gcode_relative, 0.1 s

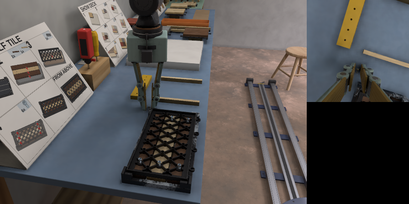R 749 -9 -13, 0 0 -100, -99 -17 0, 18. Camera 563 777 452, 18 -85 -50, -98 -21 -1

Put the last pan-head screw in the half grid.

G91 G1 X-0.1 Y0.0 Z5.6 A0.5 B0.2 C0.0 S18.0
